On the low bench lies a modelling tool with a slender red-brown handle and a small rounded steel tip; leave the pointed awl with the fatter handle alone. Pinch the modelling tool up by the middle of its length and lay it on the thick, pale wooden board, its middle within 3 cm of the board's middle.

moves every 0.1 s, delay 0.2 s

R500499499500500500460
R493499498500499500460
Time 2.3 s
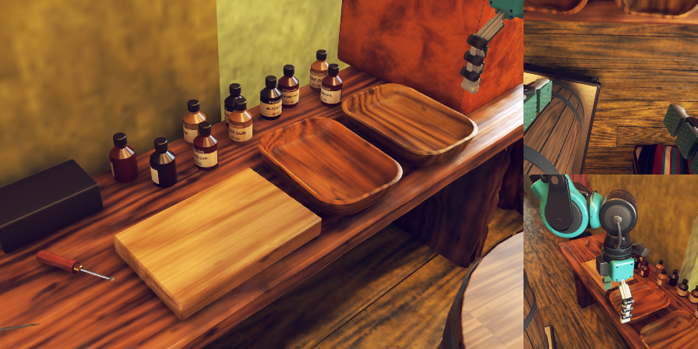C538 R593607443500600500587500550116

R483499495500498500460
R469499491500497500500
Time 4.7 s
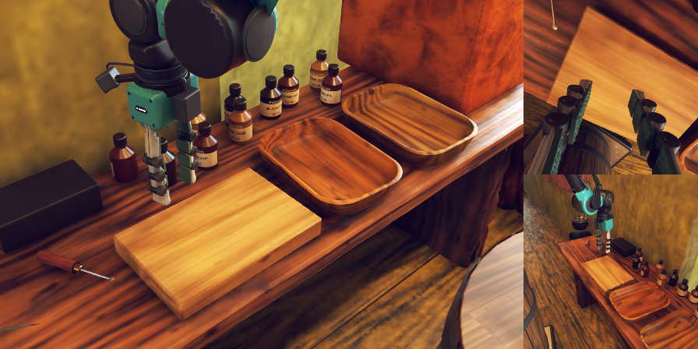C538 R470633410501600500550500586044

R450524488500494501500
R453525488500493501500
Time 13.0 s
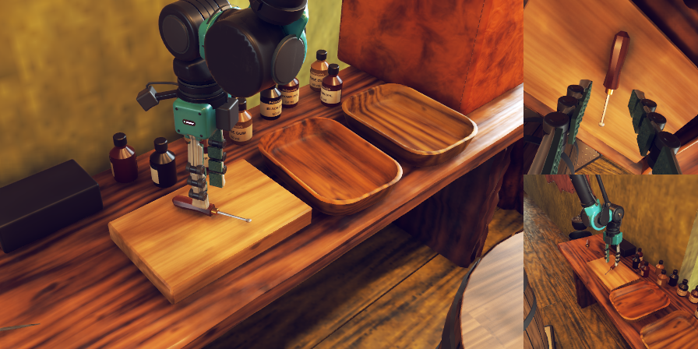C538 R486638424501600500536500593044

R500480500
R501488499
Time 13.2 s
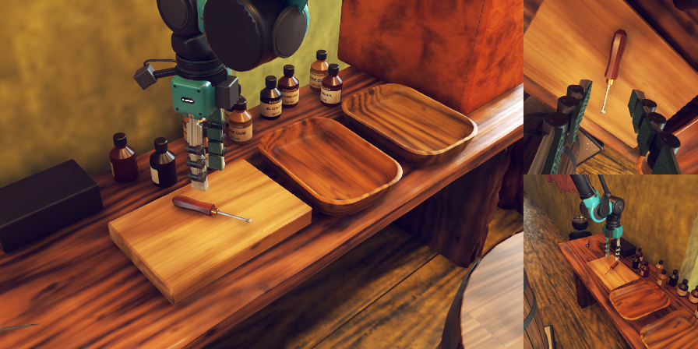C538 R486631424501600500536500593044

R501493500
hold
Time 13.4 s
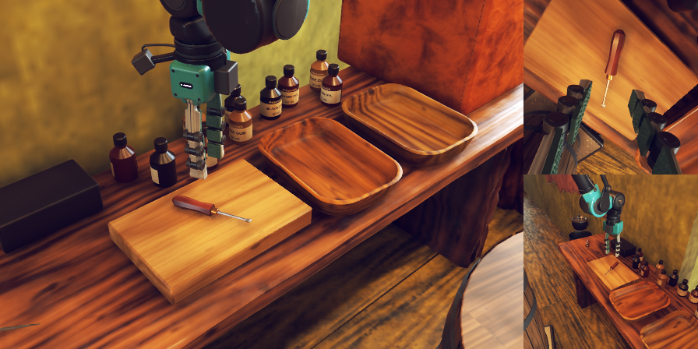C538 R486628424500600500536500593044

hold
hold
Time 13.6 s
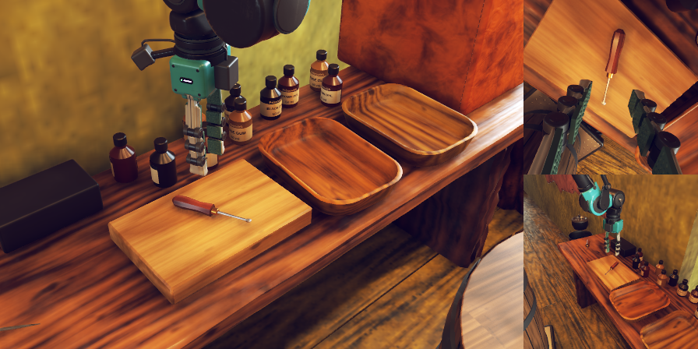C538 R486627424500600500536500593044

hold
hold
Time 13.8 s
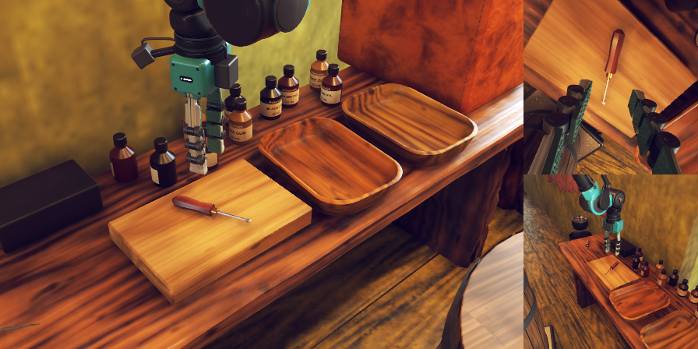C538 R486627424500600500536500593044

hold
hold
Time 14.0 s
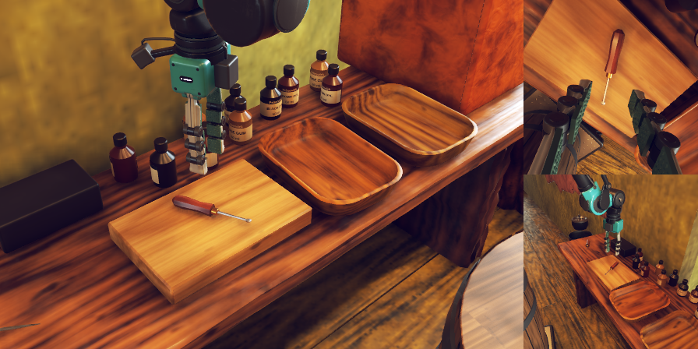C538 R486627424500600500536500593044

hold
hold
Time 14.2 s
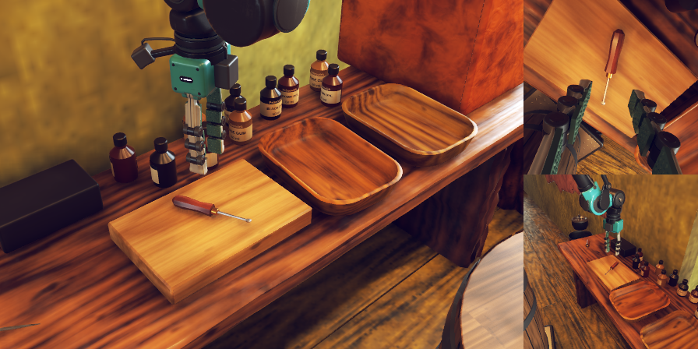C538 R486627424500600500536500593044

hold
hold
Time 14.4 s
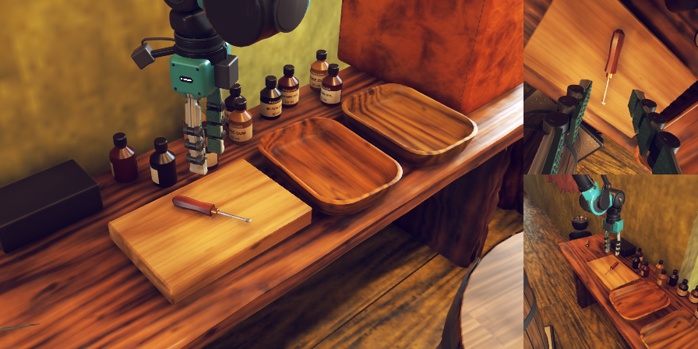C538 R486627424500600500536500593044

done
